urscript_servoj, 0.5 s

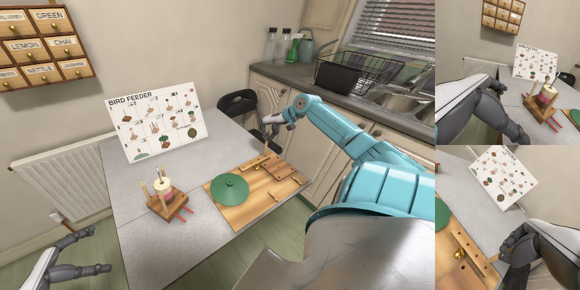R joints -8 62 29 78 77 -61 -27, 407 -640 891, 1 -1 -100, 100 -1 1, 1, tips 15 38 124, 21 52 125, 4 57 126. L joints 11 18 -22 117 40 -52 46, 454 32 895, 0 -82 -57, -100 0 0, 96, tips 15 12 123, 21 -106 124, 4 -106 125. Torso joints 304. Base. Head -45 41. Camera 130 -60 1368, 54 -54 -65, -70 -71 0
servoj([-0.1309, 1.0898, 0.5098, 1.3548, 1.3466, -1.0692, -0.4759]) # right
rq_move(253) # right
set_thumb([0.015, 0.038, 0.124]) # right
set_index([0.021, 0.052, 0.125]) # right
set_middle([0.004, 0.057, 0.126]) # right
servoj([0.1911, 0.3170, -0.3831, 2.0404, 0.6909, -0.9103, 0.8105]) # left
rq_move(0) # left
set_thumb([0.015, 0.012, 0.123]) # left
set_index([0.021, -0.106, 0.124]) # left
set_middle([0.004, -0.106, 0.125]) # left
set_torso([0.304])
set_base([0.000, 0.000, 0.0000])
set_head([-0.7822, 0.7074])

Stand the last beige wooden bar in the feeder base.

servoj([-0.1706, 1.0630, 0.4356, 1.8085, 1.0410, -1.1071, 0.1035]) # right
rq_move(255) # right
set_thumb([0.015, 0.049, 0.120]) # right
set_index([0.021, 0.047, 0.123]) # right
set_middle([0.005, 0.049, 0.123]) # right
set_head([-0.7804, 0.7081])
